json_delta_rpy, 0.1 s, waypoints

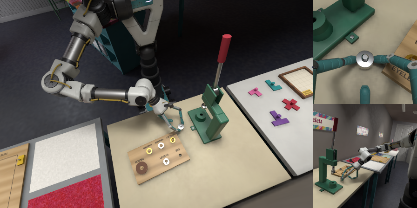R 536 16 16, 47 44 -76, 32 -90 -31, 30, tips 0 -24 200, 21 12 201, -14 8 146. Camera 828 -137 765, -53 9 -84, 30 95 -8

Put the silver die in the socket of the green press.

{"arm": {"position": {"x": -8.1, "y": 9.9, "z": 37.9}, "rotation": {"roll": 0.1, "pitch": 0.2, "yaw": 0.4}, "grip": 0.09, "thumb": {"thumb_x": 0.0, "thumb_y": 5.5, "thumb_z": -1.1}, "index": {"index_x": -5.6, "index_y": -7.2, "index_z": -1.8}, "middle": {"middle_x": -0.2, "middle_y": -0.5, "middle_z": -0.5}}}
